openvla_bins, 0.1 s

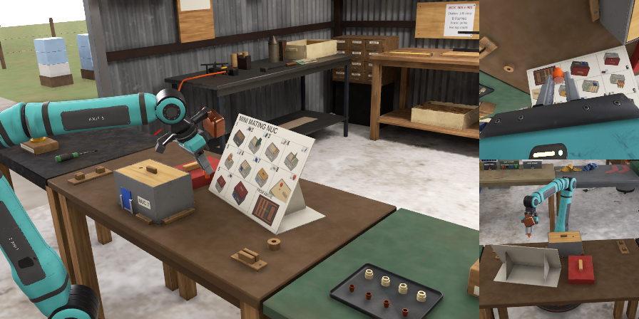R -98 27 1383, 41 77 48, -49 -26 83, 20. Base. Camera 673, -6 -94 -34

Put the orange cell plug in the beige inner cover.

113 123 139 128 128 128 1 128 128 128
